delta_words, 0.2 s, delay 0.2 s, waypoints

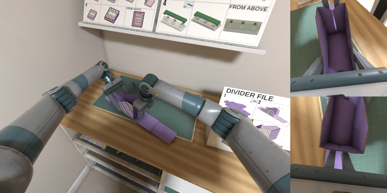R -23 620 501, -16 98 13, 63 0 77, 18. L -123 622 583, 52 74 -42, -63 0 -77, 88. Base. Head 10 43. Camera 649, 0 69 73, 100 0 0

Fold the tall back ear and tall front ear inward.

R left 11 away 11 tipaway 0 close 5 L right 1 away 1 tipaway 0 close 4 B500500500
